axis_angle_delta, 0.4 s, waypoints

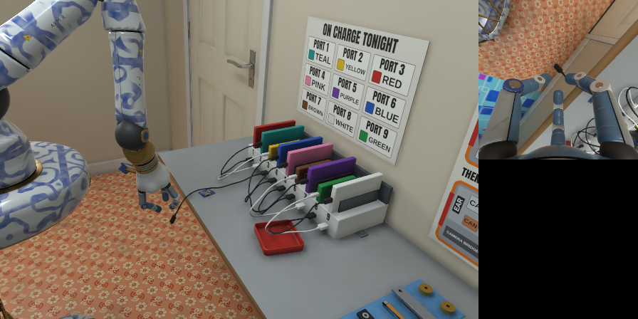R 405 16 787, 29 16 -94, 94 12 31, 26, tips 0 -22 146, 18 11 147, -18 11 146. Base. Camera 198 -784 1367, 42 77 -47, 89 -46 4

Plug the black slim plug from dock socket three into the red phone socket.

position: 1.8 0.8 -6.0; rotation: 0.63 -0.01 0.77 7.0; gripper: 2.7; thumb: 0.0 0.1 0.0; index: 0.0 0.0 0.0; middle: 0.0 0.0 0.0
